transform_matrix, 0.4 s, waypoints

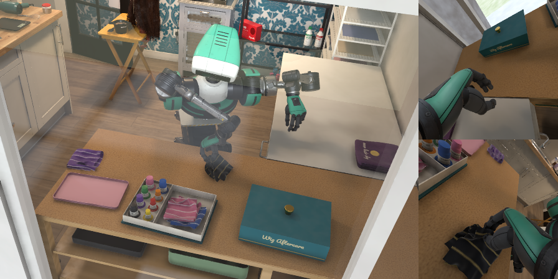R 521 -86 854, 5 11 -99, -47 -88 -12, 0, tips 15 41 123, 24 54 125, 6 54 124, -10 43 56, -22 42 51. L 493 278 990, -1 -1 -100, -100 -7 1, 24, tips 15 -27 124, 24 -66 125, 6 -66 125, -10 -40 66, -22 -39 59. Base. Camera 1880 -451 1993, -78 20 -59, 20 98 7
right matrix: 0.884 -0.465 0.053 0.521 -0.468 -0.877 0.107 -0.086 -0.004 -0.120 -0.993 0.854; gripper: 0.000; thumb: 0.015 0.041 0.123; index: 0.024 0.054 0.125; middle: 0.006 0.054 0.124; ring: -0.010 0.043 0.056; little: -0.022 0.042 0.051
left matrix: 0.075 -0.997 -0.011 0.493 -0.997 -0.075 -0.006 0.278 0.006 0.012 -1.000 0.990; gripper: 0.024; thumb: 0.015 -0.027 0.124; index: 0.024 -0.066 0.125; middle: 0.006 -0.066 0.125; ring: -0.010 -0.040 0.066; little: -0.022 -0.039 0.059
base: 0.000 0.000 0.000

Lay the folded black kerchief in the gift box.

right matrix: 0.897 -0.436 0.069 0.523 -0.442 -0.884 0.154 -0.086 -0.006 -0.169 -0.986 0.873; thumb: 0.017 0.058 0.115; index: 0.021 0.044 0.121; middle: 0.006 0.046 0.119; little: -0.021 0.041 0.051
left matrix: 0.076 -0.997 -0.013 0.493 -0.997 -0.076 -0.006 0.278 0.005 0.013 -1.000 0.990; index: 0.024 -0.066 0.126; middle: 0.006 -0.067 0.125; ring: -0.010 -0.040 0.067; little: -0.021 -0.039 0.059
